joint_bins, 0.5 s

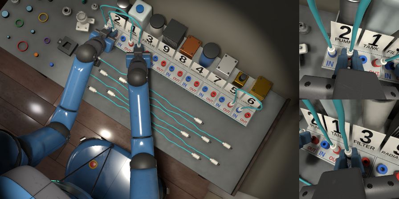R joints -35 26 73 -3 -52 5, 638 163 74, 62 38 -68, 52 -86 0, 14. L joints 10 9 99 6 -61 -9, 641 292 76, 72 3 -69, 4 -100 0, 12. Torso joints 641. Base. Camera 274 -115 1497, 14 9 -99, 52 -86 0

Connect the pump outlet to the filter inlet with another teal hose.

129 136 95 129 145 129 0 128 131 103 129 143 125 1 128 128 128 128
